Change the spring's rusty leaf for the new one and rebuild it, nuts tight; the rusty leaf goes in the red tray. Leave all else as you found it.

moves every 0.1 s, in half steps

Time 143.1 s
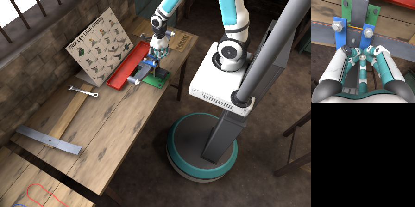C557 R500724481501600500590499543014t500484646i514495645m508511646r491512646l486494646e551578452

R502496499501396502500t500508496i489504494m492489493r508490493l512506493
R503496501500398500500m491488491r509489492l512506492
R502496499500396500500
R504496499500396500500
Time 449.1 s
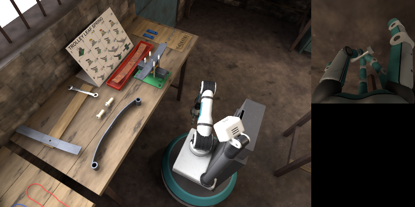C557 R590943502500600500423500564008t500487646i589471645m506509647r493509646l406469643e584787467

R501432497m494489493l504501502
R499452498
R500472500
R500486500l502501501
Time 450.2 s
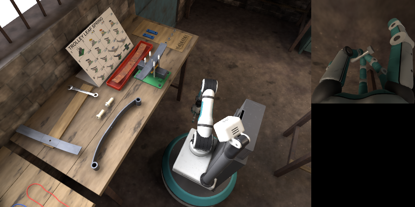C557 R590934502500600499423500564008t500487646i589471645m507509647r494509646l410471645e583777464

R500478500e501480502
R500472500e501472502
R500466500e500466500
R500456500e501460497
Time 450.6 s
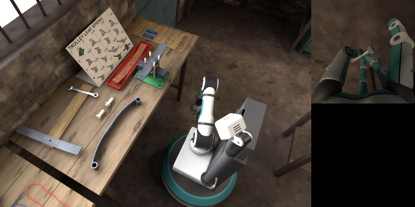C557 R590928502500600499423500564008t500487646i589471645m507509647r494509646l410471645e583771464

R499450498e501452496
R500446500e501450496
R500454500e499456498
R499460498e500462500
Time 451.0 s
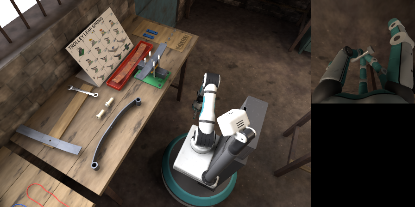C557 R590917502500600499423500564008t500487646i589471645m507509647r494509646l410471645e583761463

R499460498e500462500
R500460500e500462500
R500464500e501464502
R500460500e501462502
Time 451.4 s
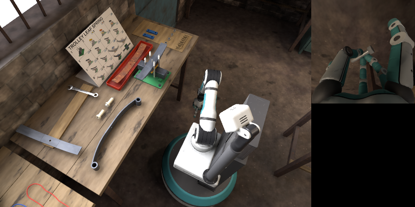C557 R590909502500600499423500564008t500487646i589471645m507509647r494509646l410471645e583753463

R500456500e502458499
R499458498e502458499
R499456498e500458500
R500454500e502456499
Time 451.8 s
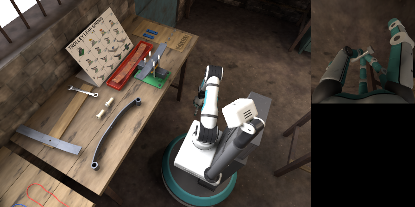C557 R590900502500600499423500564008t500487646i589471645m507509647r494509646l410471645e583743463

R500456500e502458499
R500460500e500462500
R499460498e500462500
R499456498e502458499
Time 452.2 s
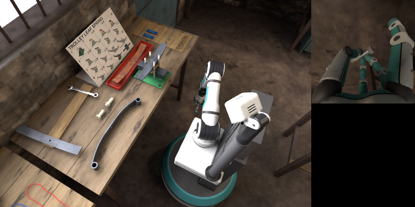C557 R590891502500600499423500564008t500487646i589471645m507509647r494509646l410471645e583734463

R500458500e502458499
R500458500e502460499
R500460500e502460499
R500458500e502460499
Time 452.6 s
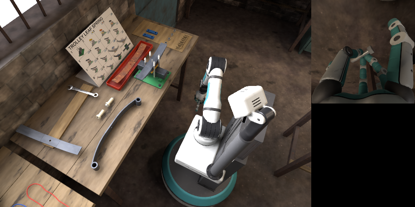C557 R590882502500600499423500564008t500487646i589471645m507509647r494509646l410471645e583725463

R499460498e500462500
R499460498e502462499
R499460498e502462499
R502460499e502462499
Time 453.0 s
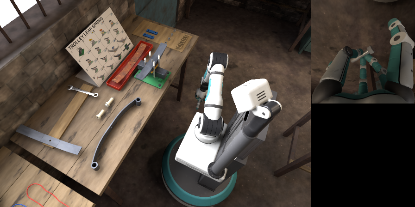C557 R590873502500600499423500564008t500487646i589471645m507509647r494509646l410471645e583717463

R502462499e503464501
R500460500e501462502
R499456498e500458500
R499456498e500458500
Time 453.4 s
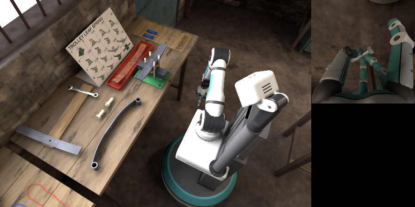C557 R590865502500600499423500564008t500487646i589471645m507509647r494509646l410471645e583708463

R500460500e501462502
R500466500e501466504
R499474498e501474504
R499482498e501484502
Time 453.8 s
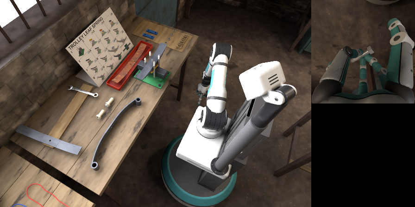C557 R590858502500600499423500564008t500487646i589471645m507509647r494509646l410471645e583701464

R500490500
hold
Rt500513492r506492494l501500500
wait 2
R499496498
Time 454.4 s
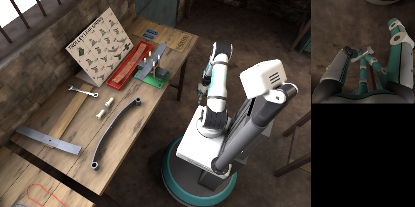C557 R590857502500600499423500564007t500487646i589471645m507509647r494509646l411471645e583700464

R499492498
R500484500e500486500
R500476500e501478502
R500468500e501470502
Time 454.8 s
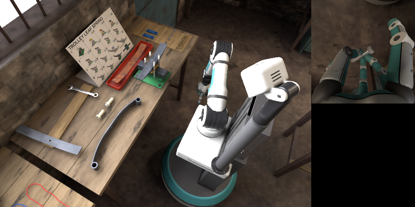C557 R590854502500600499423500564007t500487646i589471645m507509647r494509646l411471645e583697464

R499462498e500464500
R499456498e499458498
R499450498e501452496
R500448500e501452496
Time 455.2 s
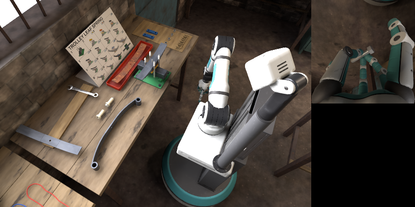C557 R590845502500600499423500564007t500487646i589471645m507509647r494509646l411471645e583688463

R500454500e501456497
R499460498e500462500
R499460498e500460500
R499458498e502458499
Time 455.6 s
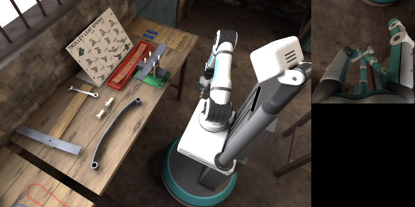C557 R590835502500600499423500564007t500487646i589471645m507509647r494509646l411471645e583679463

R499456498e502458499
R501458497e502460499
R502460499e502462499
R500462500e500464500
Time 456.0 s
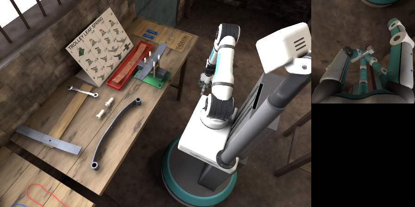C557 R590826502500600499423500564007t500487646i589471645m507509647r494509646l411471645e583670463

R499460498e500462500
R499460498m494489493r505492495e500460500
R499460498e501462502
R499458498e500458500
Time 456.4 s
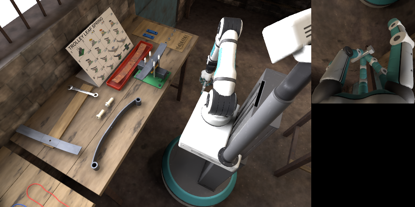C557 R590818502500600499423500564007t500487646i589471645m507509647r494509646l411471645e583661463

R500456500e500458500
R500456500e500458500
R499454498e500456500
R499454498e500456500
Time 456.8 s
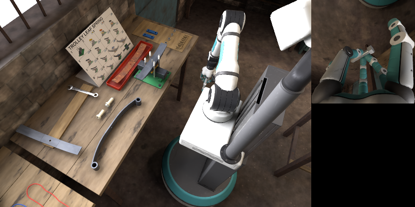C557 R590808502500600499423500564007t500487646i589471645m507509647r494509646l411471645e583652463

R499454498e500456500
R499456498e500458500
R499458498e502460499
R499458498e502460499
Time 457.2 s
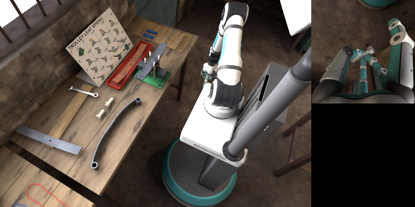C557 R590799502500600499423500564007t500487646i589471645m507509647r494509646l411471645e583643463

R500456500e502458499
R500456500e502458499
R501460497e502460499
R501460497e502462499
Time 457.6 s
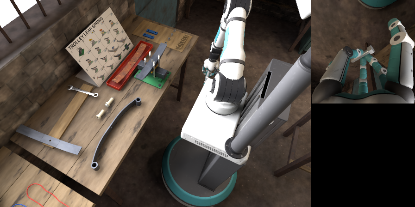C557 R590790502500600499423500564007t500487646i589471645m507509647r494509646l411471645e583634463

R499460498e500462500
R499460498e500462500
R499464498e501464502
R499470498e502470506
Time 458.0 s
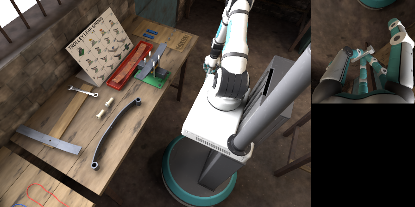C557 R590782502500600499423500564007t500487646i589471645m507509647r494509646l411471645e583625463

R499478498e501478504
R500486500
hold
hold
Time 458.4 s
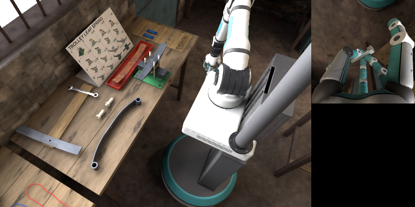C557 R590779502500600499423500564007t500487646i589471645m507509647r494509646l411471645e583623464

hold
hold
R492482490
R483464481
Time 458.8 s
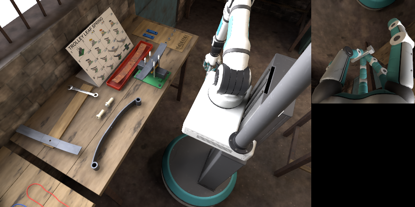C557 R589777501500600499423500564007t500487646i589471645m507509647r494509646l411471645e583621463

R473440471
R464422462
R457410453
R453406450500500500500
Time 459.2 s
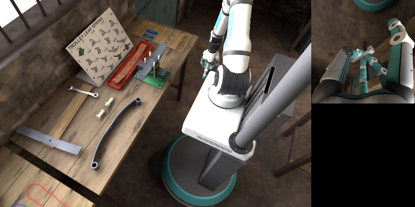C557 R580760492500600500423500564007t500487646i589471645m507509647r494509646l411471645e577606454

R448408446
R440416442500498500500
R428430438501496502500
R420446434501494502500
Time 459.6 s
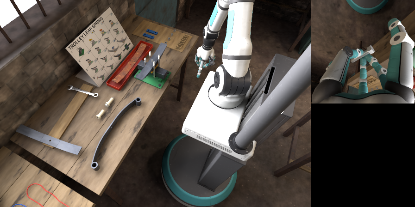C557 R566743480500600501422499562007t500487646i589471645m507509647r494509646l411471645e569589438

R413464430498494501500
R407476430498492501500
R405486431498490501500
R405490431498490501500
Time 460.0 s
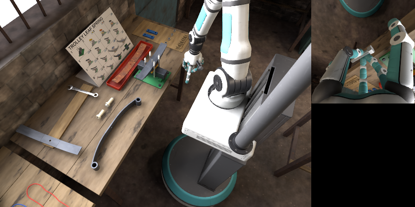C557 R545738465501600501418500557007t500487646i589471645m507509647r494509646l411471645e558583427

R405490431499492503500
R405490431499492503500
R406492429499492503500
R407494426499492503500
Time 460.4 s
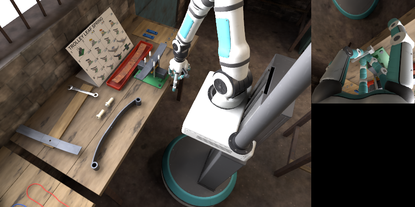C557 R524737449500600501415500552007t500487646i589471645m507509647r494509646l411471645e548580418

R409496425
R410498423498496501500
R413500420
R415502417499498503500
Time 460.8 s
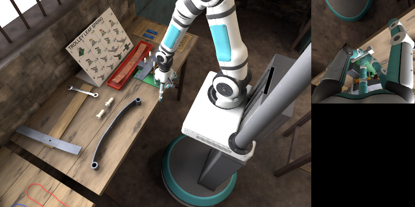C557 R505736432501600501413500550007t500487646i589471645m507509647r494509646l411471645e538580409

R417504416
R418504416
R418504416
R418504416
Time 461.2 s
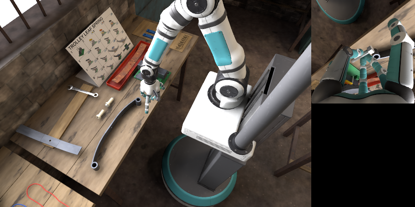C557 R486738414500600501413500550007t500487646i589471645m507509647r494509646l411471645e529582400

R417504416
R416504421t501513492r504492495
R410502429
R405502439
